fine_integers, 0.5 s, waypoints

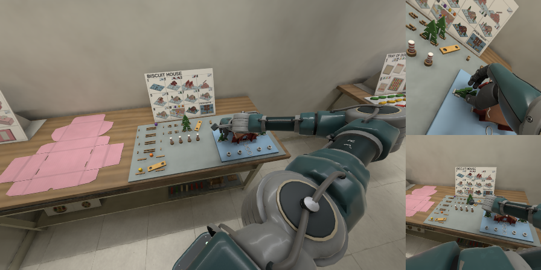R 390 -473 83, 7 -2 -100, 83 -55 7, 20, tips 15 29 125, 24 65 126, 7 64 126, -10 39 62, -22 40 56. Base. Head -43 49. Camera 108 -59 632, 48 -45 -75, -68 -73 0
39021,-47341,8296,27164,14673,783,2048,1529,2882,12459,2402,6461,12570,665,6400,12556,-973,3934,6198,-2203,4048,5626,0,0,0,-7496,8493

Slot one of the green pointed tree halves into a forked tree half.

39003,-47361,11346,27162,14670,786,2045,1535,2894,12460,2402,6501,12571,663,6432,12556,-971,3982,6603,-2096,3982,5907,-3,2,-1,-7482,8494
